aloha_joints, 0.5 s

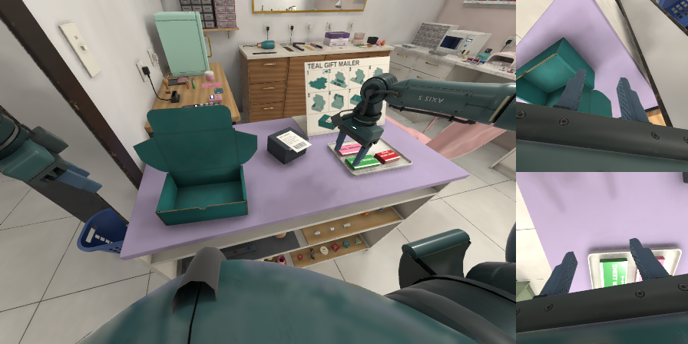R joints 111 68 -118 92 -82 81 -77, 461 -416 89, 0 0 -100, 99 15 0, 73. L joints 117 70 -105 119 99 -78 -2, 428 269 188, 24 -17 -95, 76 65 8, 44. Torso joints 328. Base. Head -14 46. Camera 107 -20 458, 68 -17 -72, -25 -97 0
[2.046, 1.219, -1.831, 2.069, 1.732, -1.365, -0.030, 0.40, 1.932, 1.181, -2.062, 1.608, -1.438, 1.411, -1.341, 0.67, 0.328, 0.000, 0.000, 0.000, -0.251, 0.798]

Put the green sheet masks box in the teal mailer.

[2.045, 1.220, -1.832, 2.070, 1.731, -1.363, -0.031, 0.40, 1.857, 1.144, -2.090, 1.166, -1.359, 1.379, -1.576, 0.67, 0.329, 0.000, 0.000, 0.000, -0.251, 0.798]
